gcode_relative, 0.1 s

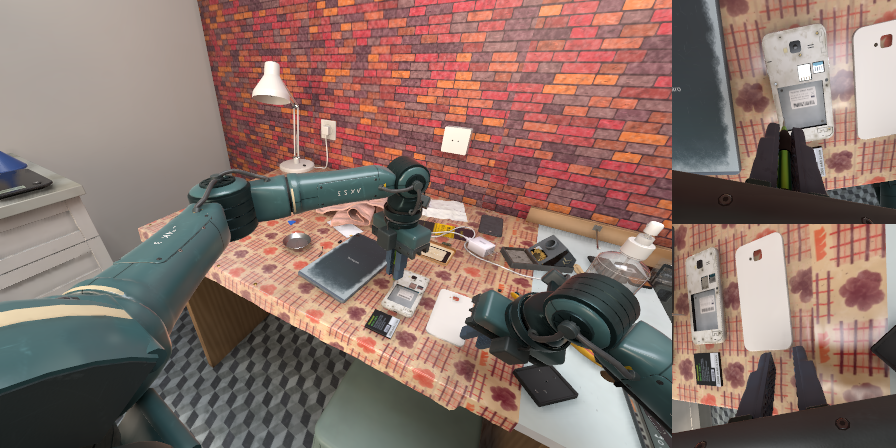R 489 36 50, 33 40 -86, 18 -92 -36, 18. L 547 210 71, 1 -1 -100, -36 -93 0, 11. Base. Head 35 30. Camera 103 52 453, 71 49 -51, 57 -82 0

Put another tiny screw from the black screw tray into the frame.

T1 G91 G1 X-0.2 Y-7.3 Z1.0 A-1.3 B1.7 C-3.4 S18.5
T2 G91 G1 X-2.3 Y-0.1 Z-0.2 A0.1 B-0.1 C11.5 S0.0
